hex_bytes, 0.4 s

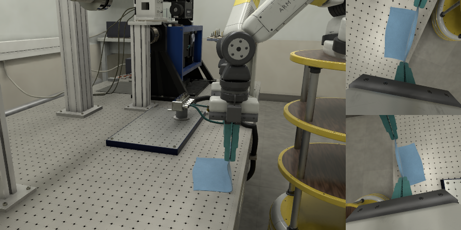R 168 316 875, -6 91 -42, -99 0 14, 2. L 144 318 706, 0 100 0, 99 0 -14, 2. Camera 395, 0 29 96, 100 -1 0

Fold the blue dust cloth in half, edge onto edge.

7E487984081A7FD7CFFFF7FE7A18547FA7F37D4FFF
